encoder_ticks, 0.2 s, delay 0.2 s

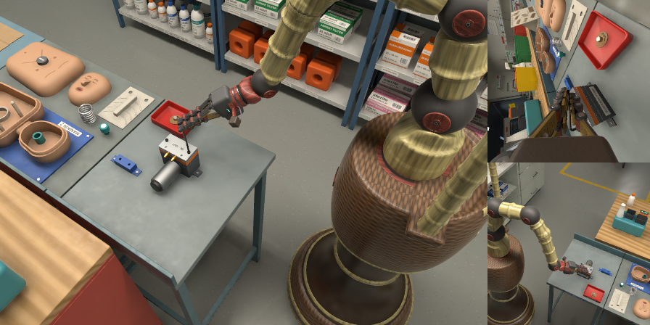R joints 6 9 62 91 135 46 -80, 666 74 134, 75 43 -50, -40 -32 -86, 4. Torso joints 290. Base. Camera 197 716 1017, 23 -54 -81, -92 -39 -1
2121,2146,2756,3085,3579,2575,1141,4,290,0,0,2048

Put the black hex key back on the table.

2145,2187,2719,3065,3446,2588,1195,0,290,0,0,2048
